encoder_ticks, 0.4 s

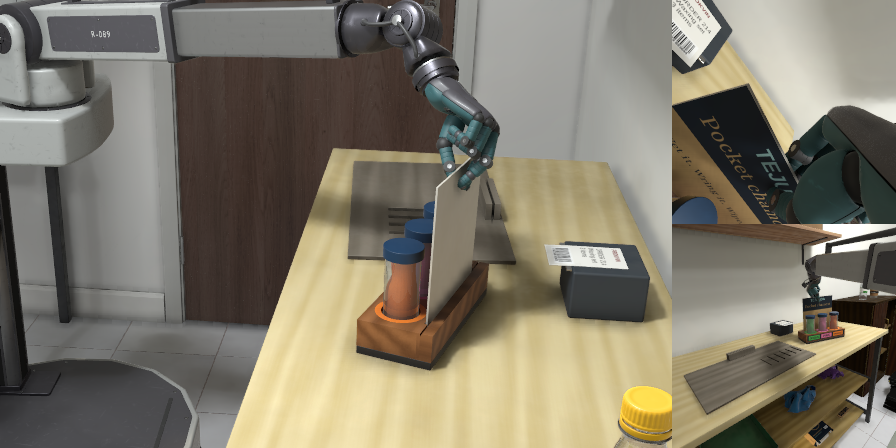R joints 32 97 292 -22 -56 -14, 767 -530 223, -20 -47 -86, 92 -39 -1, 0, tips 15 41 121, 23 53 121, 5 53 123, -8 29 64, -17 31 57. Torso joints 609. Base. Camera 605 -1795 668, 0 93 -38, 100 1 2
2410,3152,292,1795,1414,1894,0,15,41,121,23,53,121,5,53,123,-8,29,64,-17,31,57,609,0,0,2048

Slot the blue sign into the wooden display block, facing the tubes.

2416,3145,292,1810,1420,1890,0,17,60,112,22,45,118,5,43,117,-8,29,63,-16,31,58,609,0,0,2048
